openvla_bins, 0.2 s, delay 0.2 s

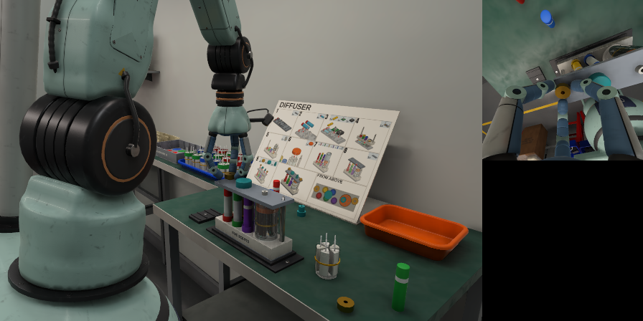R -25 26 771, -1 97 26, -21 25 -95, 31, tips 0 -24 146, 20 12 147, -20 12 146. Base. Camera 360, 0 -97 -25

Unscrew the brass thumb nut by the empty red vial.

128 128 128 128 50 108 33 128 129 128 127 128 128 130 127 128 128 128 128
